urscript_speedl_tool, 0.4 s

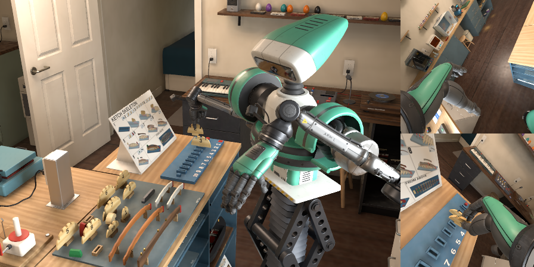R -30 902 2070, -1 100 0, 17 0 99, 2, tips 15 37 124, 24 54 125, 6 53 126, -10 43 56, -22 42 51. L 103 588 928, 1 100 0, 82 -1 57, 96, tips 15 12 123, 21 -106 124, 4 -106 125, -12 -107 122, -28 -104 102. Base. Camera 1074, 0 42 91, 100 1 0

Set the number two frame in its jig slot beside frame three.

speedl(in_tool([-0.050, 0.201, 0.072, 0.00, 0.00, 0.34]), a=5) # right
rq_move(255) # right
set_thumb([-0.003, 0.000, -0.002]) # right
set_index([0.000, 0.000, 0.000]) # right
set_middle([0.000, 0.000, 0.000]) # right
set_ring([0.000, 0.000, 0.000]) # right
set_little([0.000, 0.000, 0.000]) # right
speedl(in_tool([0.000, 0.000, 0.000, 0.00, 0.00, 0.00]), a=5) # left
rq_move(0) # left
set_thumb([0.000, 0.000, 0.000]) # left
set_index([0.000, 0.000, 0.000]) # left
set_middle([0.000, 0.000, 0.000]) # left
set_ring([0.000, 0.000, 0.000]) # left
set_little([0.000, 0.000, 0.000]) # left
set_base([0.000, 0.000, 0.000])
